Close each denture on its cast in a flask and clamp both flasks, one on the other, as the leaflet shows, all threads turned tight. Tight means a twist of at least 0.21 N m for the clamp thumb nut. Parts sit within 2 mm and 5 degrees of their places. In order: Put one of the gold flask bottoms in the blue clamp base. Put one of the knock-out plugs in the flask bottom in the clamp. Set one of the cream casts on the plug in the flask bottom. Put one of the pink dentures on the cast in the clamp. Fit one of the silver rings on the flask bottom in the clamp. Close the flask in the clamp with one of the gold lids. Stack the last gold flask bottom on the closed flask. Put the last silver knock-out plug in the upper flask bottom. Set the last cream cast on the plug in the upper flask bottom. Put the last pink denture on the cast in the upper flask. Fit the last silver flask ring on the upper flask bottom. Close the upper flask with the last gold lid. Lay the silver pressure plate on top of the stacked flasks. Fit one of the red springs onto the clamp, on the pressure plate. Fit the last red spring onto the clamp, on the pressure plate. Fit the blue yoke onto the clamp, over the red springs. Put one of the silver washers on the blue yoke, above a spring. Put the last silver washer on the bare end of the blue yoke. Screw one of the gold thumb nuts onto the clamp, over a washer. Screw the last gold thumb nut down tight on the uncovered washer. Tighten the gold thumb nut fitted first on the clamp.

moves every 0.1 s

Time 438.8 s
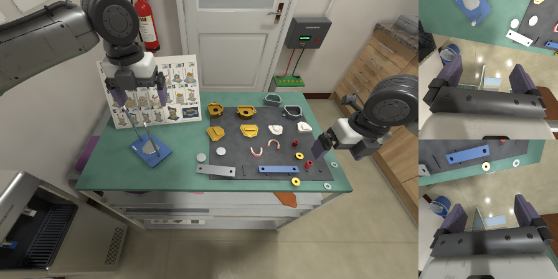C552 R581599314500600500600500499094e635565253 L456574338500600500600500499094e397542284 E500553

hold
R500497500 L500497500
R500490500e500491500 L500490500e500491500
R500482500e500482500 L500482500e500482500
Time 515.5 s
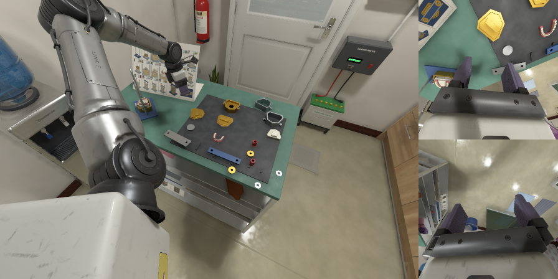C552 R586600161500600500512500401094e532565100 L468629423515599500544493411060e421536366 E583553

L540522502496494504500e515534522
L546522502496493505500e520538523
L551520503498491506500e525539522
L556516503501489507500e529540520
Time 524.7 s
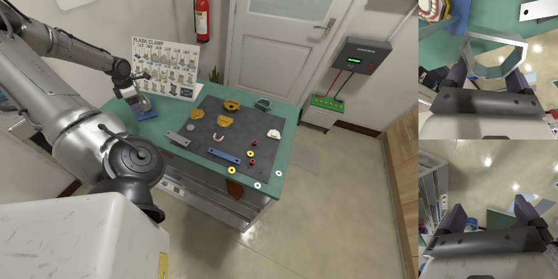C552 R586600161500600500512500401094e532565100 L411630399500600500554500416075e394529340 E583553

L438502514500506500500e495508500
L441506521500507500500e485527502
L454515532500507501500
L469524543500506501500
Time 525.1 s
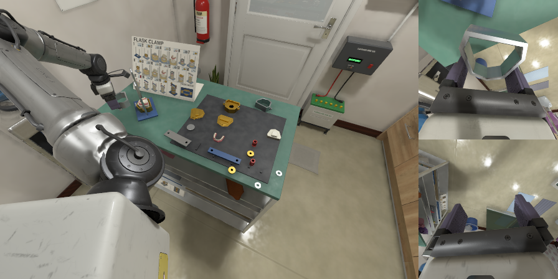C552 R586600161500600500512500401094e532565100 L386633408501600500546500411075e390539342 E583553

L486528549501506501500
L499529549501505500500
L515524540
L530518529500501501500e523519527
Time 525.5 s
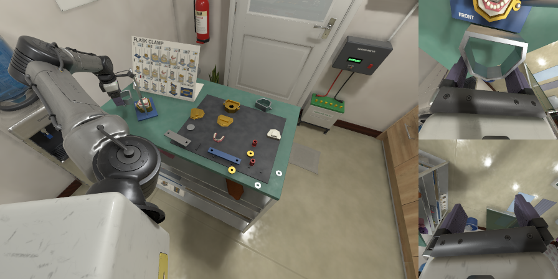C552 R586600161500600500512500401094e532565100 L383643425501600500540499409075e395560356 E583553

L529514518500501501500e519508519
L519512510
L507508504
hold
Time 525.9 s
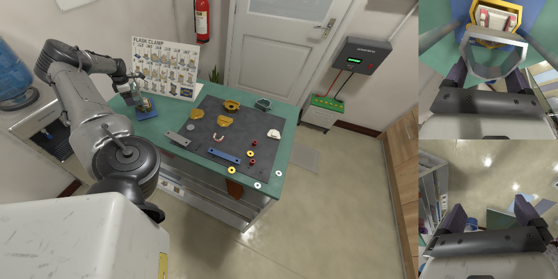C552 R586600161500600500512500401094e532565100 L393650432500600500540500408075e400563362 E583553

L501500500
hold
hold
L500500500
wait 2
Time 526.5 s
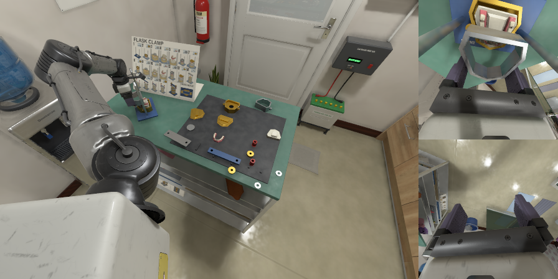C552 R586600161500600500512500401094e532565100 L393650432500600500540500408075e400563362 E583553

hold
L507500503
L514500506
L517501508
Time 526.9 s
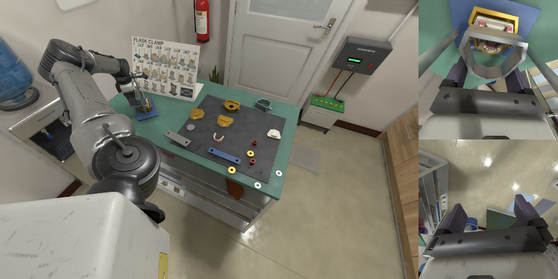C552 R586600161500600500512500401094e532565100 L397650434500600500539500408075e402563363 E583553

L515501507501499500500
L510500504
L503500502
L500504501
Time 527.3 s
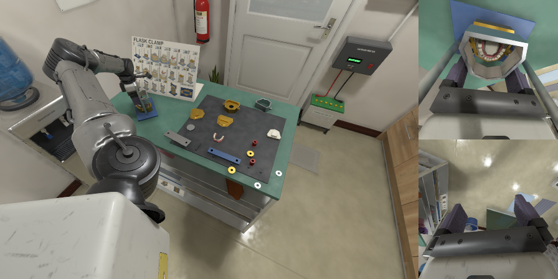C552 R586600161500600500512500401094e532565100 L400651435500600501540501408075e404564364 E583553

L500508500
L500512500
L500514500
L500511500
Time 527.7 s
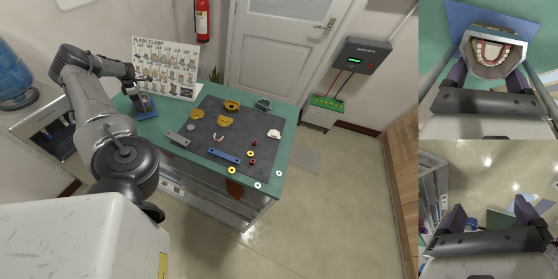C552 R586600161500600500512500401094e532565100 L400655435500600500540500408075e404567365 E583553

L500507500
hold
L501501500
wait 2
L501501500500500500510
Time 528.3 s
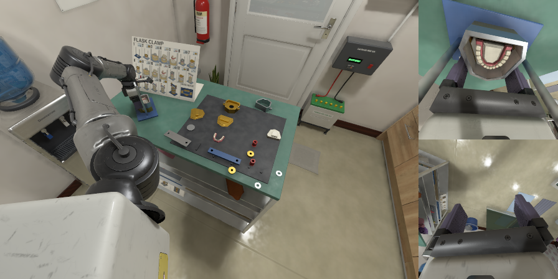C552 R586600161500600500512500401094e532565100 L400657435500600501540500408075e404569365 E583553

L501501500500500500507
hold
hold
hold
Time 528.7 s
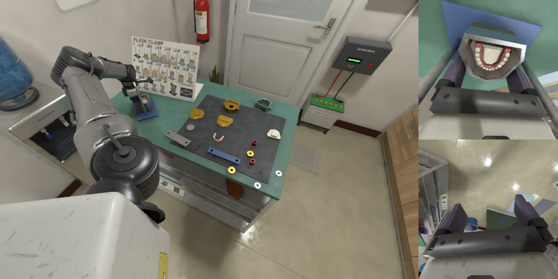C552 R586600161500600500512500401094e532565100 L400658435500600501540500408082e404569365 E583553

hold
hold
hold
L497494499
L493488497
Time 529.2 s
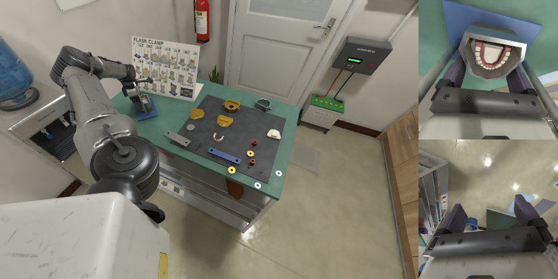C552 R586600161500600500512500401094e532565100 L400657435500600501540500408082e404568365 E583553

L481487491500499500500e490489492
L471489483500497500500e485487487
L472489469500490499500
L481490457501482498500
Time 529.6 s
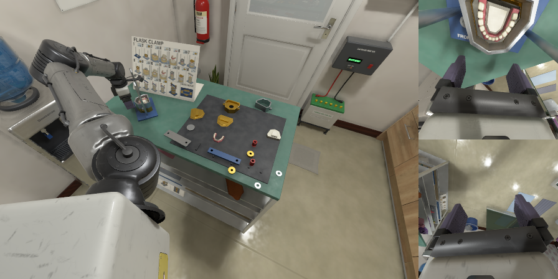C552 R586600161500600500512500401094e532565100 L390651427501600501546500411082e397561358 E583553

L493491449502474497500
L506492448502468497500e490455473
L523491461502464497500e508454488
L538491478503461497500e524458504
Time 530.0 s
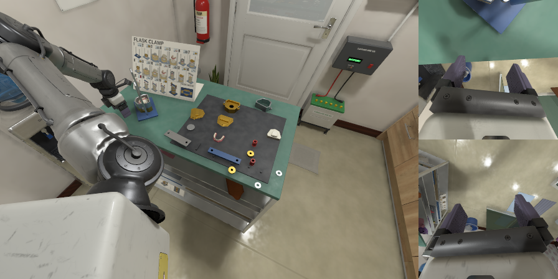C552 R586600161500600500512500401094e532565100 L390648409503600505576501435082e393542348 E583553

L550491493504460497500e539462518
L555491501504460498500
L558492508504461499500e557474528
L560492512504462499500e558481525
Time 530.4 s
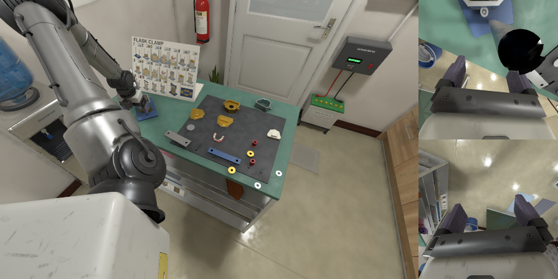C552 R586600161500600500512500401094e532565100 L414643407499599513600501496082e414528358 E583553

L560492515504463499500e560486523
L559492517504463500500e563490521
L558493518504464501500e559494517
L557493519504465502500e556499513
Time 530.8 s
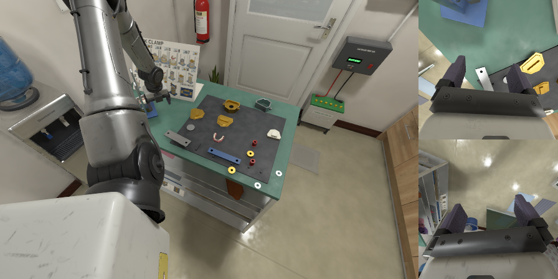C552 R586600161500600500512500401094e532565100 L440640414490598517587500549082e441523367 E583553

L557493520503466502500e556502510
L558493519503466502500e556505508
L558493519503467503500e545509507
L557493519502467503500e535514507
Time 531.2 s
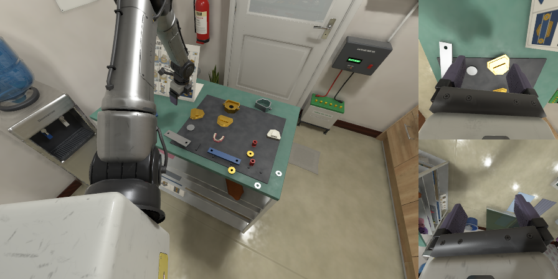C552 R586600161500600500512500401094e532565100 L462637421480597514557500582082e464525370 E583553

L552493517502470502500e524518508
L545494514501474502500e515519508
L532495510501481502500e506517508
L519497507501488501500
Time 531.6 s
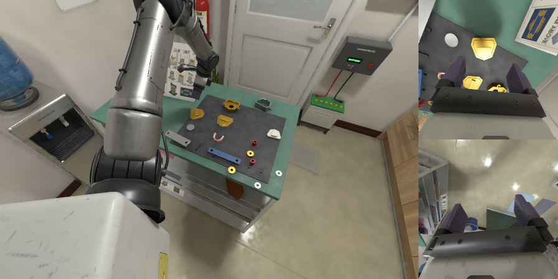C552 R586600161500600500512500401094e532565100 L484634428471596505516500599082e471533374 E583553

L509499503
L503500501500499500500
hold
hold
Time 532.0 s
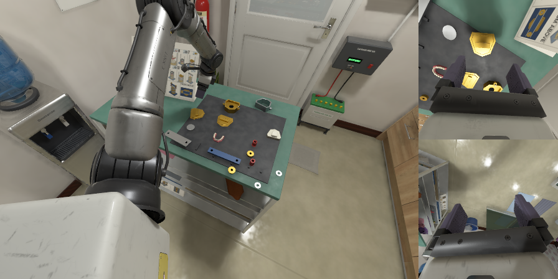C552 R586600161500600500512500401094e532565100 L487634429470595503511500599082e472534374 E583553

B501500501
B508495511
B519487526
B528482536
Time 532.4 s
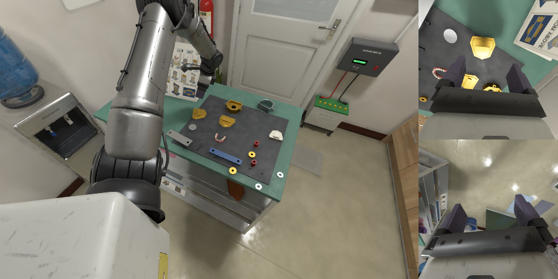C552 R585600161500600500512500401094e532565100 L486633429470595504511500599082e473534374 E583553

B526482534
B515489520
hold
hold
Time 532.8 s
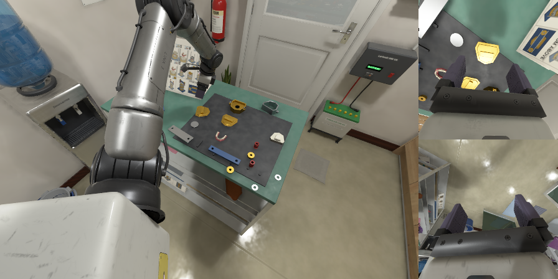C552 R586600161500600500512500401094e532565101 L487634429471596504511500599082e472534374 E583553

hold
L501501499
hold
hold
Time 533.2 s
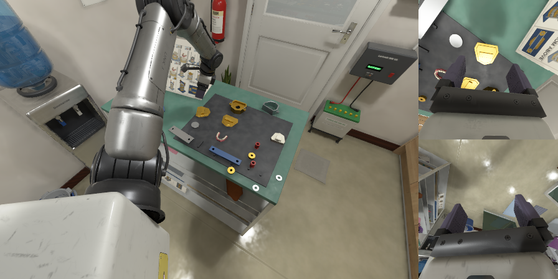C552 R586600161500600500512500401094e532565100 L487634429471596504511500599082e472534374 E583553

hold
hold
hold
hold
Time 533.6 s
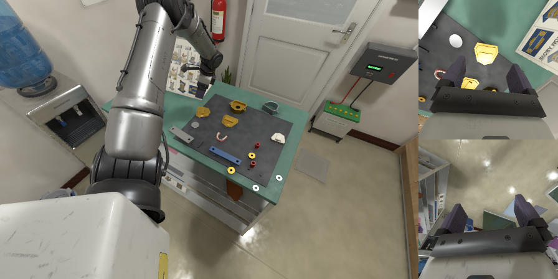C552 R586600161500600500512500401094e532565100 L487634429471596504511500599082e472534374 E583553

L499500501500502500500
L497499503501504501500
L495499505501507501500
L493498506501510502500
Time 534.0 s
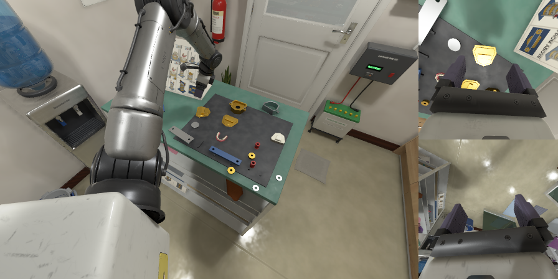C552 R586600161500600500512500401094e532565100 L485633430470595507519499598082e472534374 E583553

L491498507502512503500
L490497509502515503500e492498500
L489497511502518503500e489499501
L487497512502520504500e490498500
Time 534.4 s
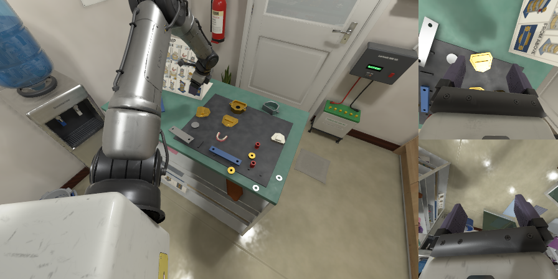C552 R586600161500600500512500401094e532565100 L481632434468594516539498592082e469533374 E583553

L487496513502522506500e491497499
L488496513502525507500e490497499
L487496514502528507500e489497499
L487496514501530508500e488497499
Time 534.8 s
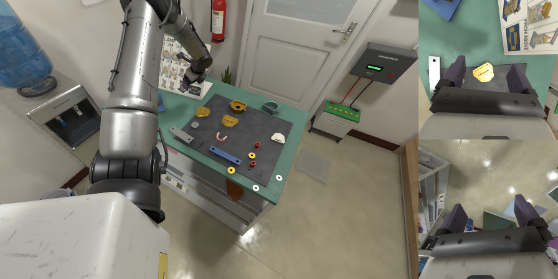C552 R586600161500600500512500401094e532565100 L475630441469589532574501567082e464532374 E583553

L488496513501532509500e487497499
L490497512501534510500e486498499
L491498511500536512500e485498499
L492499509500539513500e484499499
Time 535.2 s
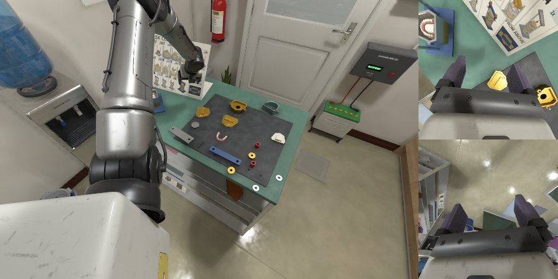C552 R586600161500600500512500401094e532565100 L470629446476585548597516521082e458531373 E583553

L494500507500541514500e483499499
L496502503499542515500e483499498
L501504502500543514500e482501499
L509505501501544512500e481504499
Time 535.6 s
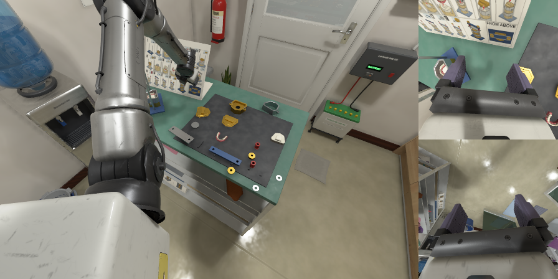C552 R586600161500600500512500401094e532565100 L470631447493581558584536460082e450531373 E583553

L519504499502546510500e481506500
L530502499504546506500e481508501
L540499498505547502500e481511502
L544498494506548501500e482515503
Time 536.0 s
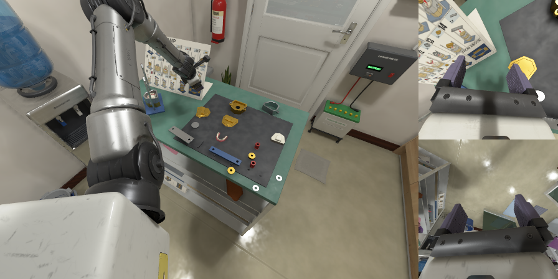C552 R586600161500600500512500401094e532565100 L482631446523579557543544421082e443534373 E583553

L543497488508548501500e483515502
L540497482510548501500e484516503
L536499477510548502500e485517503
L531499474512547503500e486518503
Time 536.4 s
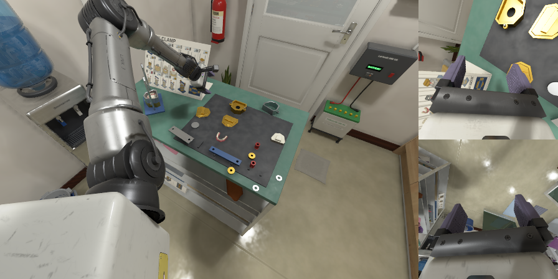C552 R586600161500600500512500401094e532565100 L501631438560573533473558423082e436541375 E583553

L526501471513547504500e488519503
L519503470513547504500e491518503
L513505471513546505500e492518503
L508506472514545505500e493518503
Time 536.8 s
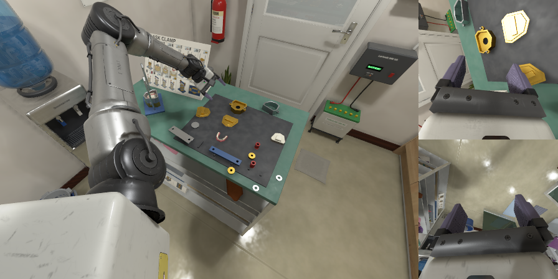C552 R586600161500600500512500401094e532565100 L508632425567574502430565472082e432549376 E583553

L502508474514544506500e495518503
L498509477514542507500e496518503
L494510482514540507500e497518503
L491510486513539508500e500515503
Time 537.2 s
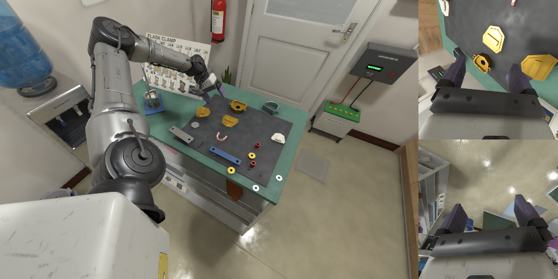C552 R586600161500600500512500401094e532565100 L507636416554582480425557533082e430556377 E583553

L488510490512537509500e501515503
L486508496512535510500e502514503
L485507500512533510500e502514503
L485506503511530510500e503512503
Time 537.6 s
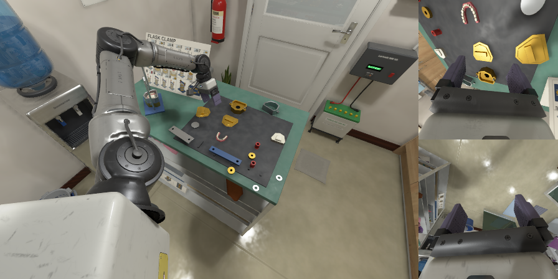C552 R586600161500600500512500401094e532565100 L501639414528592474447537576082e430562378 E583553

L485504507510527511500e503510502
L485502509509525512500e505511503
L486500511509523512500e504509502
L487499512508521511500e504509502
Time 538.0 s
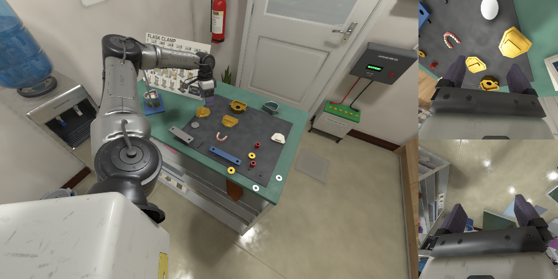C552 R586600161500600500512500401094e532565100 L495640418506598481472520594082e432566379 E583553

L488497513507519511500e503508501
L489495513507516511500e504508502
L490494512506514510500e504507502
L492494511505512509500e503505501
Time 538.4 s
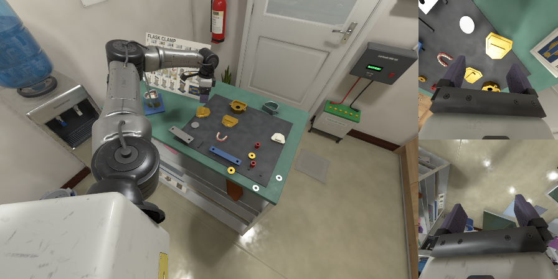C552 R586600161500600500512500401094e532565100 L490638423487599491494508600082e433570380 E583553

L493494511505510509500e504503501
L494493510504508508500e505503502
L495494508503507507500e503503501
L496495506503505505500e502503501
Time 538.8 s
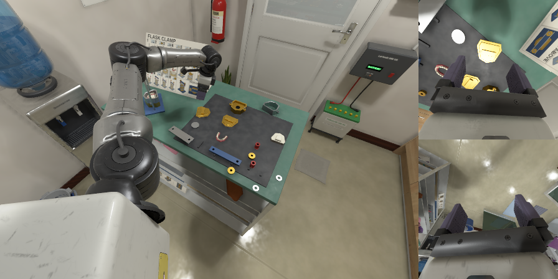C552 R586600161500600500512500401094e532565100 L487635427475597500507502600082e435571380 E583553

L496496505502504504500
L497497503501503503500
hold
L500500500
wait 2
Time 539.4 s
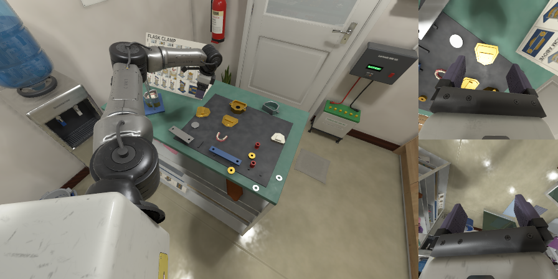C552 R586600161500600500512500401094e532565100 L486634429471596503511500599082e435571380 E583553

hold
hold
Le503492500
Le503488500
Le503489500
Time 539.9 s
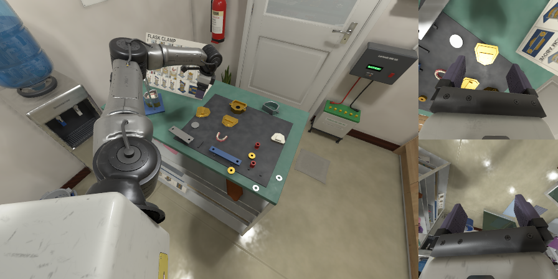C552 R586600161500600500512500401094e532565100 L486634429471596503511500599082e436569381 E583553

Le503490500
Le503491500
Le504490500
Le505488500
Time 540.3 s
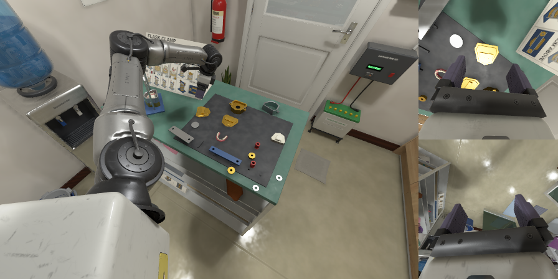C552 R586600161500600500512500401094e532565100 L486634429471596503511500599082e438564381 E583553

hold
Le503490499
Le506488500
Le507488500
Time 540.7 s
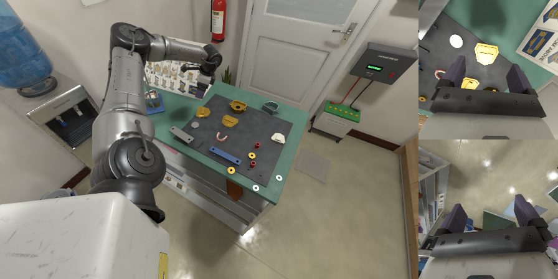C552 R586600161500600500512500401094e532565100 L486634429471596503511500599082e440560381 E583553

Le506488499
Le506489499
hold
Le503496500
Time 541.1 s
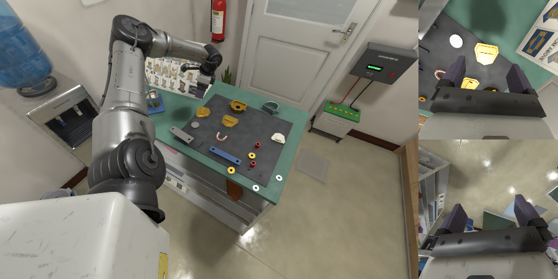C552 R586600161500600500512500401094e532565100 L486634429471596503511500599082e442556380 E583553

hold
hold
L500505500501500500482
L500511500
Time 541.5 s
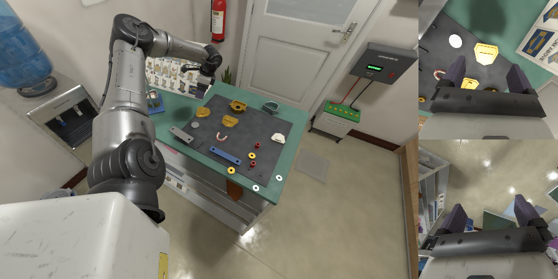C552 R586600161500600500512500401094e532565100 L486635429471596504511500599082e443555380 E583553

L500522500
L500530500
L500534499
L500532499
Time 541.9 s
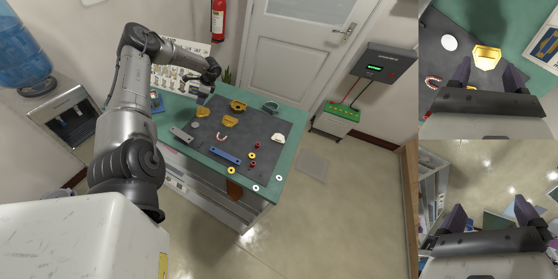C552 R586600161500600500512500401094e532565100 L486648429471596504511500599064e446561382 E583553

L500525500
L500515500
L500507501
hold
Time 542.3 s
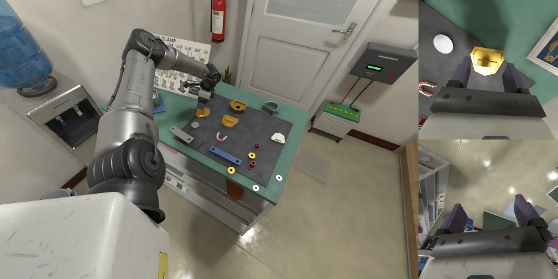C552 R586600161500600500512500401094e532565100 L486654429471596504511500599064e448565383 E583553

hold
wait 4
L500505500
L500512500500499500500
L501519500
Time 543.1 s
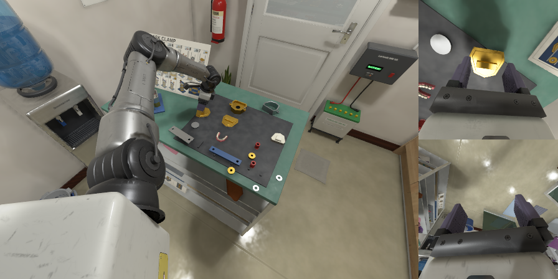C552 R586600161500600500512500401094e532565100 L486657429471596503510500599064e449566383 E583553

L501522500
L500520500
L500515500
hold
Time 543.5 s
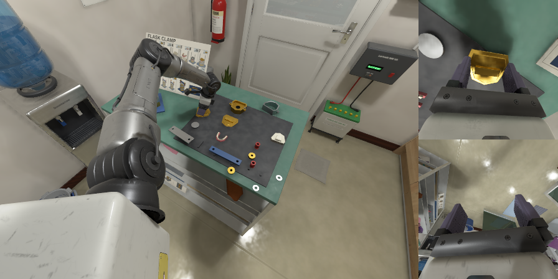C552 R586600161500600500512500401094e532565100 L487665429471596503510500599064e451572383 E583553

L500502500
hold
L500500500500500500460
L500500500500500500460
L500500500500500500460
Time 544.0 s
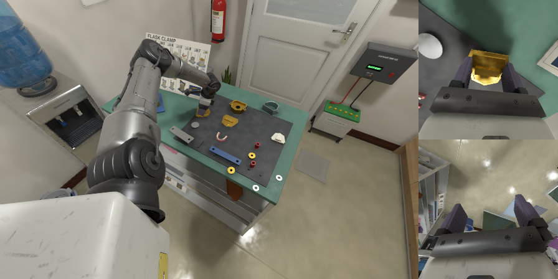C552 R586600161500600500512500401094e532565100 L486665429471596503510500599054e451572383 E583553

L500500500500500500460
L500500500500500500460
L500500500500500500490
L500500500500500500490
L500500500500500500490
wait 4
L500493500
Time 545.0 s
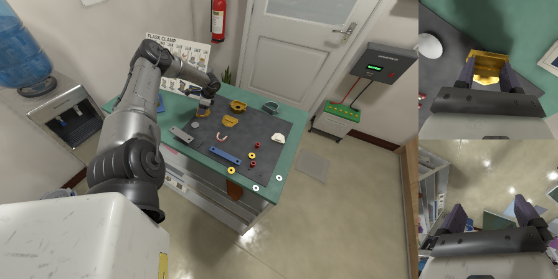C552 R586600161500600500512500401094e532565100 L486665429471596504510499599049e451572383 E583553

L500483500
L500468501
L501456501
L500445500
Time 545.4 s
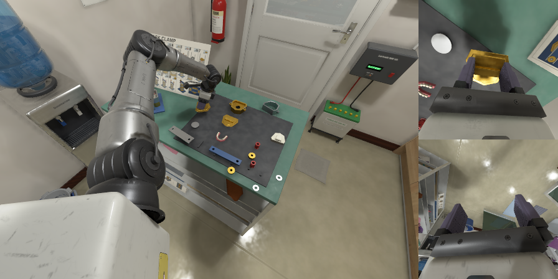C552 R586600161500600500512500401094e532565100 L487652429471596504510499599049e448564383 E583553

L500440500
L500437500e484475493
L500437500499499500500
L496439498499497500500
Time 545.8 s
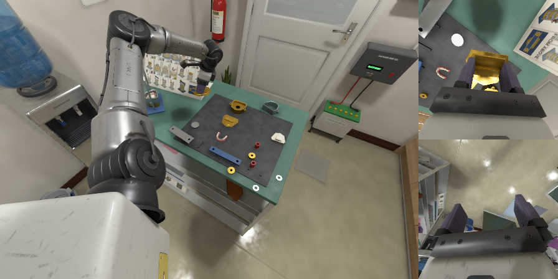C552 R586600161500600500512500401094e532565100 L487629429471596504510499599049e441552379 E583553

L489442495500492501500
L472456487500481501500
L456472480500470500500
L446488475499464500500e464474476
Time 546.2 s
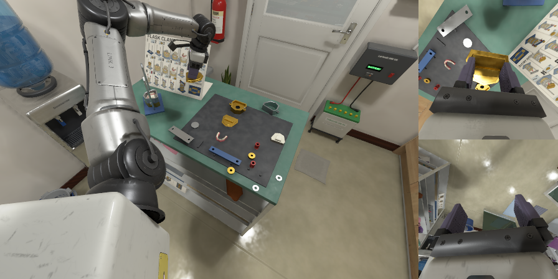C552 R586600161500600500512500401094e532565100 L475606424471595496484499599049e431539372 E583553

L443498474499461500500
L443504474500461500500
L443506474500461500500
L443507474500461500500
